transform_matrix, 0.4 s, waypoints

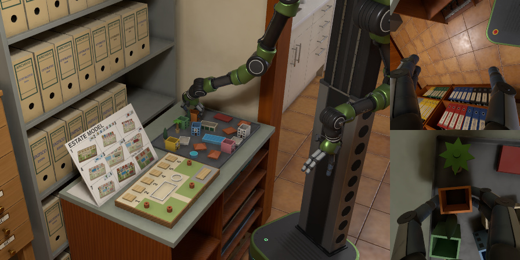R 292 -659 830, -31 -23 -92, -61 80 0, 51, tips 0 -34 145, 12 35 147, -12 34 147. L 236 215 966, 43 0 -90, -90 1 -43, 126, tips 0 75 145, 12 -74 147, -12 -74 147. Base. Camera 1457 1282 2095, -44 -73 -52, -86 52 0
right matrix: -0.733 -0.606 -0.309 0.292 -0.558 0.796 -0.235 -0.659 0.388 0.000 -0.922 0.830; gripper: 0.051; thumb: 0.000 -0.034 0.145; index: 0.012 0.035 0.147; middle: -0.012 0.034 0.147
left matrix: -0.004 -0.901 0.433 0.236 -1.000 0.006 0.003 0.215 -0.005 -0.433 -0.901 0.966; gripper: 0.126; thumb: 0.000 0.075 0.145; index: 0.012 -0.074 0.147; middle: -0.012 -0.074 0.147
base: 0.000 0.000 0.000

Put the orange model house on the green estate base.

right matrix: -0.750 -0.604 -0.270 0.293 -0.533 0.793 -0.295 -0.659 0.392 -0.077 -0.917 0.878; gripper: 0.036; thumb: 0.000 -0.020 0.142; index: 0.012 0.024 0.145; middle: -0.012 0.024 0.145
left matrix: -0.004 -0.902 0.433 0.236 -1.000 0.006 0.002 0.214 -0.004 -0.433 -0.902 0.966
